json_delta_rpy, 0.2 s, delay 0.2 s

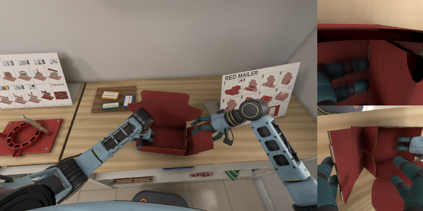R 404 -152 138, 0 53 -85, 0 85 53, 96, tips 18 -66 131, 19 46 130, -19 45 129, -19 -66 131. L 402 125 -9, 1 13 -99, 1 99 13, 6, tips 19 14 108, 19 -8 104, -19 -8 104, -19 14 108. Base. Head 6 54. Camera 122 6 690, 59 6 -81, 10 -99 0

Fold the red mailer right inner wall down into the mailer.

{"right": {"position": {"x": -0.2, "y": -28.3, "z": -27.6}, "grip": 0.59, "thumb": {"thumb_x": -0.1, "thumb_y": 12.9, "thumb_z": 2.1}, "index": {"index_x": 0.0, "index_y": -6.5, "index_z": 6.9}, "middle": {"middle_x": 0.0, "middle_y": -3.4, "middle_z": 7.2}, "ring": {"ring_x": 0.0, "ring_y": 20.4, "ring_z": 3.9}}}
